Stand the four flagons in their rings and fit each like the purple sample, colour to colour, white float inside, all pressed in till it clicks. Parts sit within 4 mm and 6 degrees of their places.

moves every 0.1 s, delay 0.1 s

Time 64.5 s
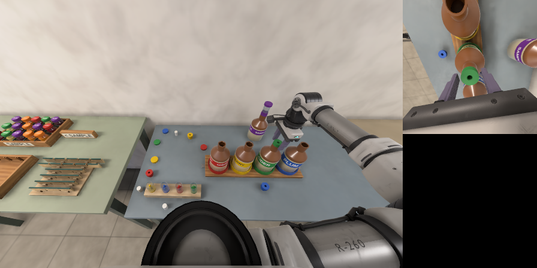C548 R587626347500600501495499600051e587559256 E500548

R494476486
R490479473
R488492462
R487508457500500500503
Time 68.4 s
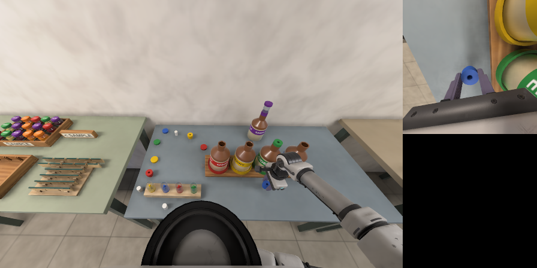C548 R580667316500600501495499600035e587578231 E500548

R509449506e498475498
R513450510e498477502
R517452513e499480507
R519454516e499480510
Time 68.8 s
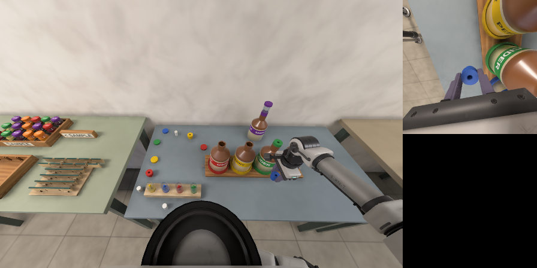C548 R584646318500600501495499600035e587567230 E500548

R521455518e499480513
R523456519e499482516
R526459520
R529463522
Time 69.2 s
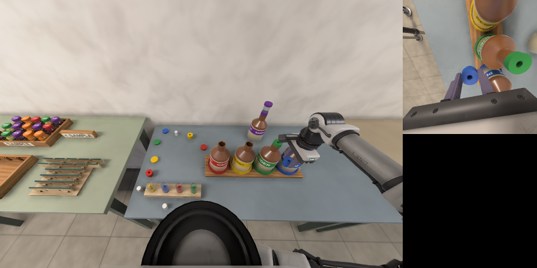C548 R593627326500600501495499600035e586559235 E500548

R532470526
R536477529
R539488530500500500500
R539498529
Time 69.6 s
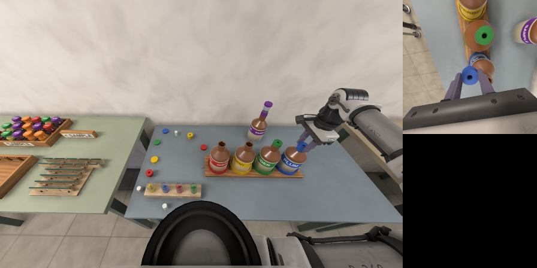C548 R608615338499600501495499600035e586556247 E500548

R531507524
R522511516
R511509508
hold
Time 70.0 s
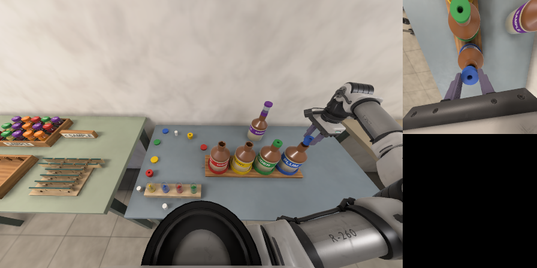C548 R619617347499600501495499600035e586560261 E500548

hold
hold
hold
R501504500
R501507500
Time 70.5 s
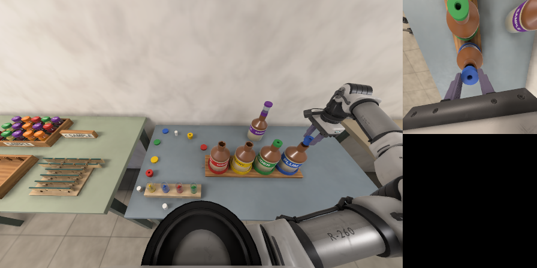C548 R619618347500600501495499600035e586560262 E500548

R500511500
R499512500
R500513500
R500513500
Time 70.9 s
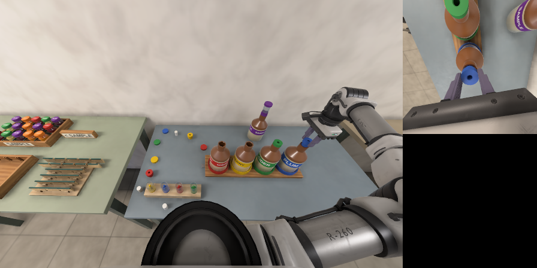C548 R620622347500600501495499600035e586562262 E500548

R500513500
R500513500
R500517500
R500522500
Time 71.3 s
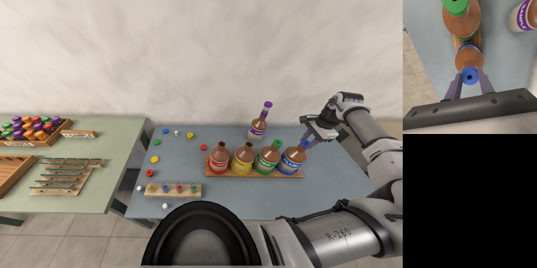C548 R620625347500600501495499600035e587564262 E500548

R500523500
hold
hold
R500511500
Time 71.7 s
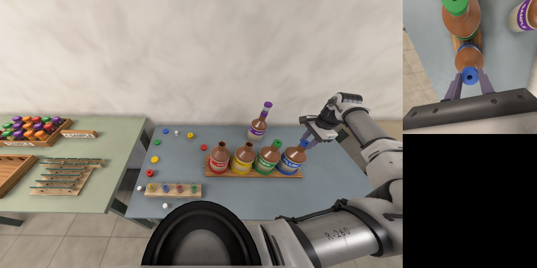C548 R620625348500600501495499600035e587565263 E500548

R500502500499500501516
R500500500
hold
hold
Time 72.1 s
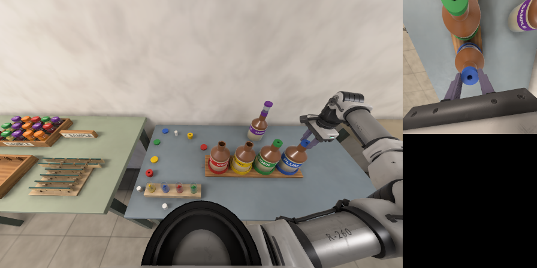C548 R620625347500600501495499600036e587564262 E500548

hold
hold
hold
hold
R499490501
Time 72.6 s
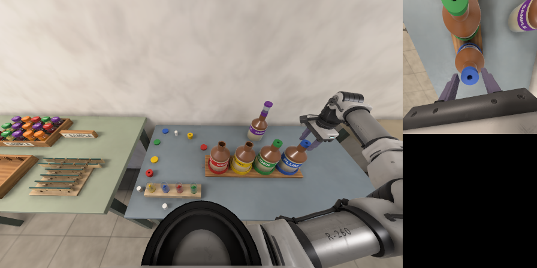C548 R620625347500600501495499600051e587564262 E500548

R496481502
R486477506
R473480511
R462482516
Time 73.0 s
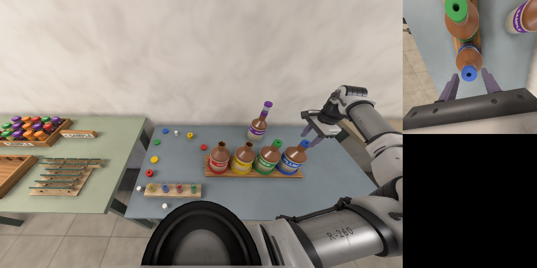C548 R617619348500600501495499600051e586561262 E500548

R455485519
R451493520
R451501520
R452509520
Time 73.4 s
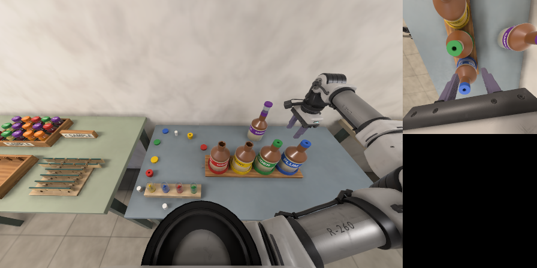C548 R599613356500600501495499600051e584556266 E500548

R452516520
R453521518
R454524518500500500503
R456525518
